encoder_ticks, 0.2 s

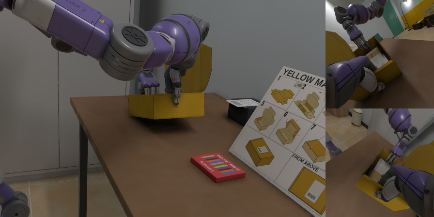R joints 83 24 -54 76 72 -88 -50, 543 -97 882, 0 -29 -96, 0 96 -29, 4, tips 15 37 124, 21 56 126, 4 56 126, -13 56 122. L joints 70 27 -42 51 100 -76 -91, 544 126 787, 0 -28 -96, 0 96 -28, 4, tips 15 -37 124, 20 -56 126, 4 -56 125, -13 -56 122. Torso joints 438. Base. Camera 108 -989 1172, 39 87 -31, 92 -38 8
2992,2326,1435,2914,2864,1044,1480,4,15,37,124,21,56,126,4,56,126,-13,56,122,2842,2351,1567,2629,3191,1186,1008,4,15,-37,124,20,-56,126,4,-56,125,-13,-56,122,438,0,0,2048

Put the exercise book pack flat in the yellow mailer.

2927,2359,1484,2879,2922,1113,1375,0,17,57,116,20,43,121,4,50,123,-12,52,121,2859,2369,1503,2709,3126,1224,1110,0,17,-57,116,20,-45,121,5,-50,123,-13,-53,121,438,0,0,2048
